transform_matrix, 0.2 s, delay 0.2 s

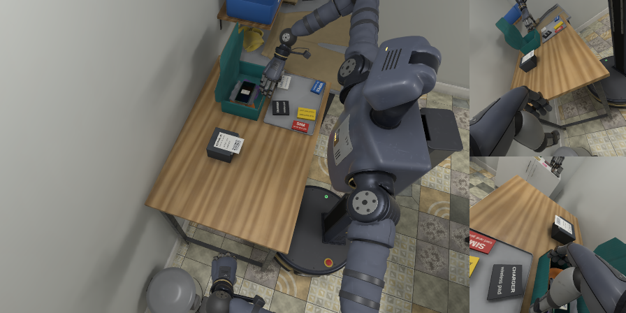R 320 -425 138, 0 0 -100, 45 89 0, 91, tips 15 -6 125, 21 100 125, 4 100 125, -13 100 122, -28 99 105. L 427 383 165, 1 0 -100, -3 100 0, 38, tips 15 -20 125, 21 -73 125, 4 -73 126, -13 -73 121, -28 -76 109. Base. Camera 386 500 1217, 6 -46 -89, -99 -11 -1
right matrix: -0.894 0.449 0.001 0.320 0.449 0.894 0.004 -0.425 0.001 0.004 -1.000 0.138; gripper: 0.091; thumb: 0.015 -0.006 0.125; index: 0.021 0.100 0.125; middle: 0.004 0.100 0.125; ring: -0.013 0.100 0.122; little: -0.028 0.099 0.105
left matrix: -1.000 -0.031 0.007 0.427 -0.031 1.000 0.001 0.383 -0.007 0.000 -1.000 0.165; gripper: 0.038; thumb: 0.015 -0.020 0.125; index: 0.021 -0.073 0.125; middle: 0.004 -0.073 0.126; ring: -0.013 -0.073 0.121; little: -0.028 -0.076 0.109
base: 0.000 0.000 0.000

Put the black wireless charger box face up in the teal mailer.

right matrix: -0.985 0.171 0.003 0.294 0.171 0.985 0.005 -0.415 -0.003 0.005 -1.000 0.116; little: -0.028 0.101 0.105
left index: 0.021 -0.074 0.126; little: -0.027 -0.076 0.109
